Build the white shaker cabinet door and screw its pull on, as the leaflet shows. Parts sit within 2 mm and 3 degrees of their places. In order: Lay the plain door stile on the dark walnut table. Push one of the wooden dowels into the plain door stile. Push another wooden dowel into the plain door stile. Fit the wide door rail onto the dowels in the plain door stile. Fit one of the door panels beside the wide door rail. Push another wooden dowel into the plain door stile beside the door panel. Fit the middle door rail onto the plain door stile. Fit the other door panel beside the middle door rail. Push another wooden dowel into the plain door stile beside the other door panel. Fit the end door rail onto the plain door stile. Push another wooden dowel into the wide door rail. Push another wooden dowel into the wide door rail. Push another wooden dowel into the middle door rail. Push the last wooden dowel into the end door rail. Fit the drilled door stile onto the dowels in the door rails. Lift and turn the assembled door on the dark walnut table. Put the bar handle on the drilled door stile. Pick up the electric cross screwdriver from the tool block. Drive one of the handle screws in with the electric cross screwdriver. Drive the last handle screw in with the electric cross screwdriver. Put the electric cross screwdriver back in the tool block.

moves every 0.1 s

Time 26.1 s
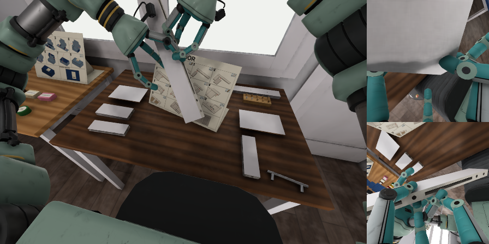C548 R495537346453588497514504401040t500467650i496526644m480485642e568517305 L487549345567575498572435478106t500563648i552470647m448470647e394540317 E513548

hold
Lt500477498
Rt500535484m531503484 Lt500480498
L499501497493505501500
R503500497505496496500 Lt500488500i506497500m495497500
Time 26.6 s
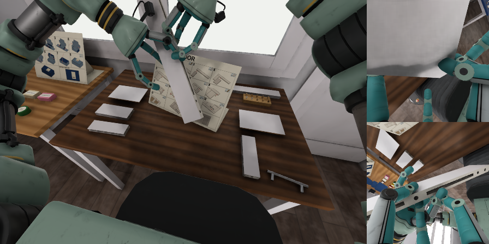C548 R494537346450587495512501401036t500469649i498526644m481489643e568518305 L487549345569572502570433477105t500559647i553470647m447469647e393541316 E513548

R504501497501500496500 L499501497t500494502i509494500m491495500
R504502497497503497500i488468482m530502484 Lt500496502i508495500
R504503497494506497500 Lt500498502
R503503496492507497500 Lt500498501
R503503496491508498500t500532485i489470484m529499484 Lt500500501
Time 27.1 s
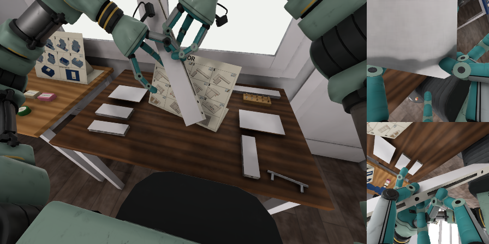C548 R494538346451587492502491400033t500472649i498525642m481492644e567519305 L487549345569573500571433478121t500564649i561464647m438464647e393541317 E513548

R503503496491508498500m529497483 Lt500501500
R502503496491509499500i489473486m529495483 Lt500501500
R502502496490509499500 Lt500502499
R502502496490510499500i488477488m528493483 Lt500502499
R502502496489510499500t500528486i488480488m527491482 Lt500503498
